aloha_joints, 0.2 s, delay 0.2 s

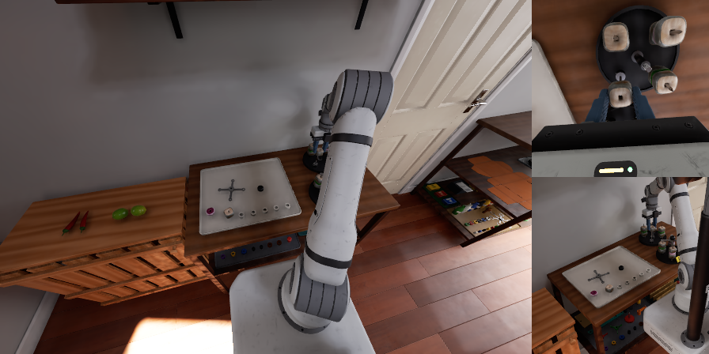R joints 26 36 87 0 58 -22, 595 -262 981, 0 0 -100, -7 -100 0, 36. Torso joints 497. Base. Camera 0 133 1527, 65 -14 -74, -22 -98 0
[0.456, 0.622, 1.512, 0.002, 1.012, -0.392, 0.33, 0.497, 0.000, 0.000, 0.000]

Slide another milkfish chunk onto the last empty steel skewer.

[0.456, 0.689, 1.551, 0.002, 0.905, -0.392, 0.32, 0.497, 0.000, 0.000, 0.000]
